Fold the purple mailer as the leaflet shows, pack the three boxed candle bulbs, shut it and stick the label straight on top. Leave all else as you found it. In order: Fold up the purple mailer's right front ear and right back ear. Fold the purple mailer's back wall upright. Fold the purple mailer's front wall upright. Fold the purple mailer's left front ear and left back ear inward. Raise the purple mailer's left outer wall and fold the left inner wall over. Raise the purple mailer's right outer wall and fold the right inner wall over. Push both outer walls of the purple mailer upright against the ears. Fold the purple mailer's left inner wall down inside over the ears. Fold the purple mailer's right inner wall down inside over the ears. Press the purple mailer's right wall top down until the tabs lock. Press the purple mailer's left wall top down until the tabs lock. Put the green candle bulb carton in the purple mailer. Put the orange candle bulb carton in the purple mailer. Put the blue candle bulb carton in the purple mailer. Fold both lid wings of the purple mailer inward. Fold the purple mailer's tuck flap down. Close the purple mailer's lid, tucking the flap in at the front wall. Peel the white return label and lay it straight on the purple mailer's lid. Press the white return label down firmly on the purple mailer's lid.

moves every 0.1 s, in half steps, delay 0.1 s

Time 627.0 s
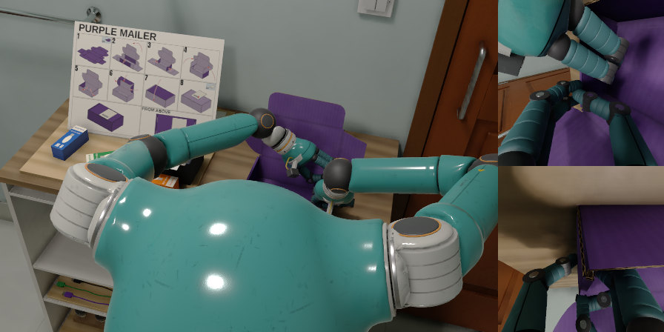C541 R559739502509584554403496523000t500489643i512507644m488506644e615663436 L560727507578561486443579525000t500497638i512494645m488496646e453685473

L493538502t500503503i500508498m500509497
Lt500506504i500505499m500507498
Lm500508498
Li500508498m500509498
Lt500504503m500511497
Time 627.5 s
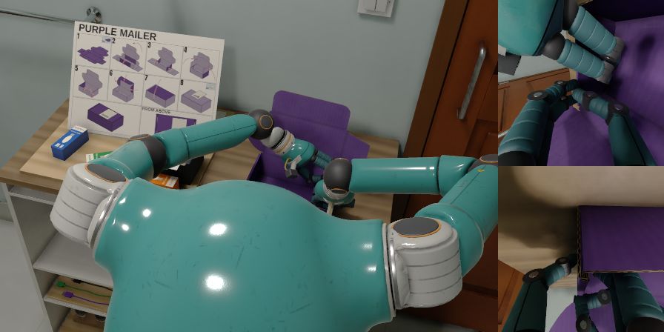C541 R560740501509584554403496523000t500489643i512507644m488505643e615663436 L560728507578560486444579525000t500497640i512488648m488491648e453685474

R498506501 L494530500
R498508501 L491530502
R498512501 L489530503t500499500i500514495m500515495
R498516501 L489530503t500498499i500515495m500516494
R499518502
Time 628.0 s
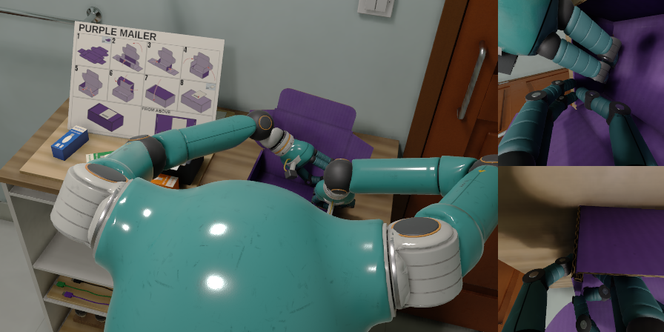C541 R560740501509584554403496523000t500489644i512507644m488505643e615663436 L559728508578560486444579524000t500501643i512485649m488488650e452685474

R499522502 L491530502t500497499i500516495m500517494
Lt500497499i500517494m500518493
Rt500524486i500483491m500485493 Lt500497499
Lt500497499i500517494m500518493
Lt500497498i500518493m500519492
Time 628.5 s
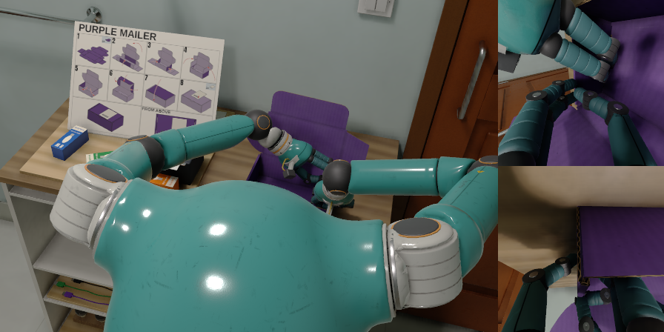C541 R559740502509583555403496523000t500489643i512507644m488505643e615663437 L558728508579560486444579524000t500498642i512486649m488489649e452685474

Lt500497498
Lt500497498i500518493m500519492
R502516501 L496532501t500501500i500514495m500516494
R502512501 L493530502t500507503i500509497m500511497
R502508501 L491530504m500510497
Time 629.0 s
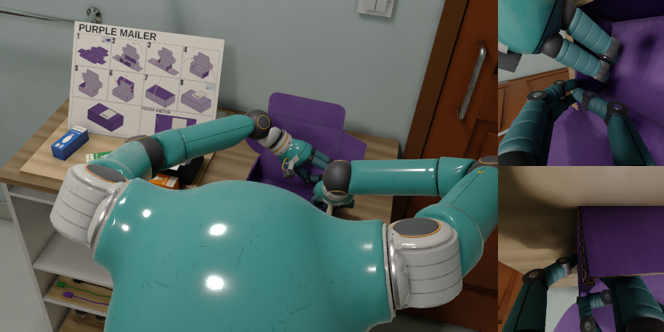C541 R559740502509583555403496523000t500489643i512507644m488506644e615664436 L558728508579560486444579524000t500497641i512488648m488491648e452685474

R502504501 L489528503t500505502i500510497m500511496
R502502501 Lt500499500i500513496m500514495
R502500501 L491524502t500497499m500516494
Lt500496499i500515495
Lt500497499i500516495m500517494
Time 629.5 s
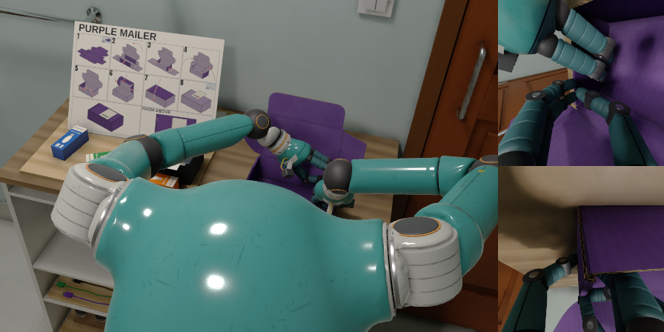C541 R559740502509584554403496523000t500490643i512507645m488506644e615663436 L557728508578561485443579525000t500500643i512485649m488489650e451685474

Lt500497498i500516494m500518493
Lt500497498i500516494m500518493
Rt500520489i500483492m500484492 Lt500497498i500517494m500518492
Rt500510496i500492497m500492497 Li500517494m500519492
Rt500499500i500501500m500501500 Lt500497499
Rt500498500i500502500m500502500 Lt500497498i500517493m500520491
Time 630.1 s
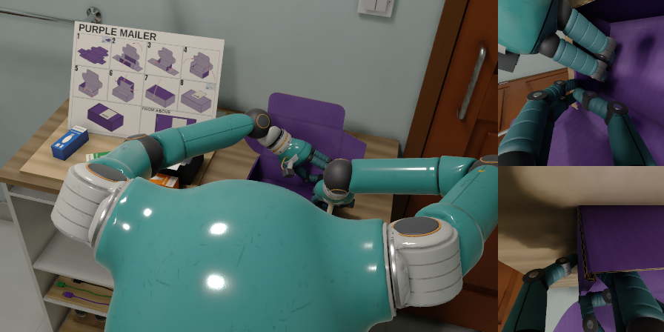C541 R559740502509584554403495523001t500489643i512508645m488507644e615663436 L558728508578561485443579525000t500497641i512488648m488490649e451685474

Rt500497500i500503500m500503500 Lt500496498i500518493
Rt500497500i500503500m500503500 Lt500500499i500515495m500517493
Rt500492501i500510500m500510501 Lt500506503i500510497m500512495
Ri500510500m500511501 Lt500508504i500508497m500510496
Rt500493502i500509501 Lt500500501i500514494m500516493
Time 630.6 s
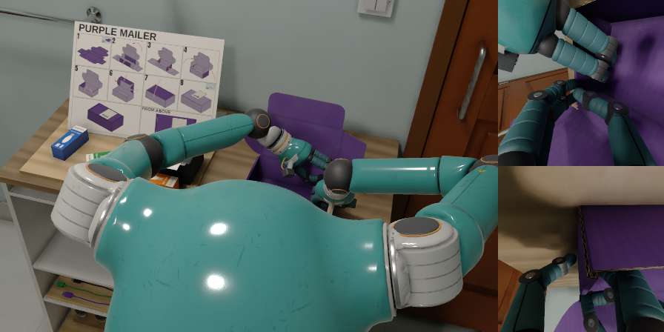C541 R560739501509584554403496523014t500483644i512515645m488514645e615663436 L558728508578561485443579525000t500498641i512488648m488490649e451685474

Rm500505501 Lt500489494i500522491m500524489
Lt500486492i500523490m500525488
R498498499m500501501 Lt500489493i500523490m500525488
R497494497t500499500 Lt500496497i500519492m500521490
R494482490m500501500 Lt500502501i500513495m500516493
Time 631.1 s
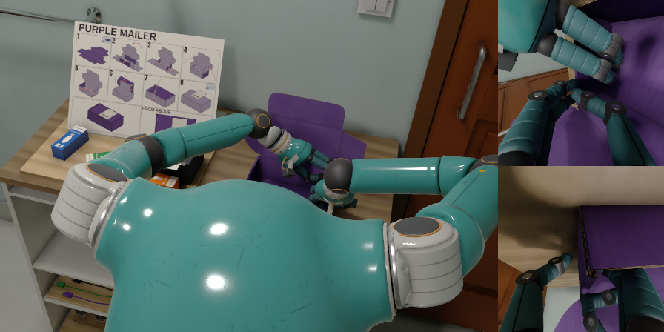C541 R560739501509584554403496523026t500478645i512521646m488521646e615663436 L558727508578561485444579525000t500494640i512489648m488491649e451685474

R492472483 Lt500508504i500508497m500511496
R490458475 Lt500509504i500507498m500510496
R490446468 Lm500510496
R489442466 Lt500497499i500515495m500517493
R490446468e509464498 Lt500484490i500525489m500526487
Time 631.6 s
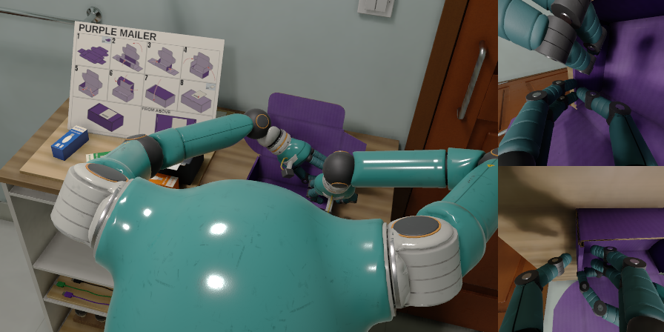C541 R557728494509584554403495523027t500477645i512522646m488522646e617658435 L557728508578561485443579525000t500503643i512486649m488489650e451685474

R494466478 Lt500479486i500529486m500531484
R498486493 Li500528486
Lt500492494i500524488m500526486
R499502504 Lt500498499i500518492m500521490
L487528503500498506500t500503502i500513495m500516493
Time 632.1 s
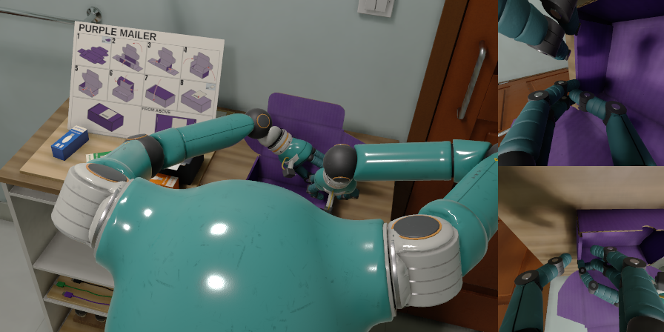C541 R556721490509584554403495523027t500477645i512522646m488522646e619653435 L558727508578560485444579525000t500492638i512490647m488492649e451685474

Lt500509505i500508497m500511496
Lt500510505i500506498m500509496
R499502504 L489528503t500509505i500507498m500509496
Lt500504502i500509497m500512495
Lt500490494i500520492m500522490
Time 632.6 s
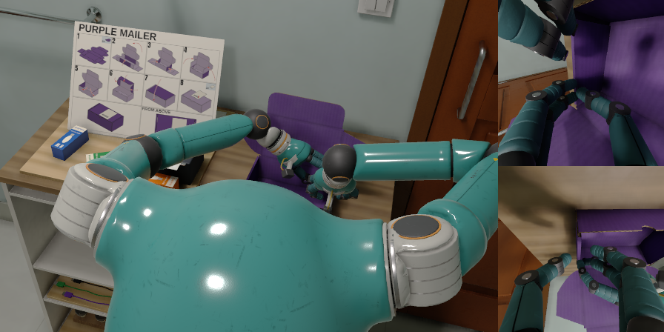C541 R556722491509584554403496523027t500477645i512522646m488522646e619653435 L557728508578561486443579525000t500502644i512486649m488489650e450685474

Lt500479486i500529486m500531484
Lt500477484i500532484m500534481
R501502504501498502500t500505500i500495500m500495500 Lt500485490i500529486m500531483
R502500507507494506500 Lt500494496i500523489m500525487
R504496509511492511500 Lt500500501i500517492m500520490
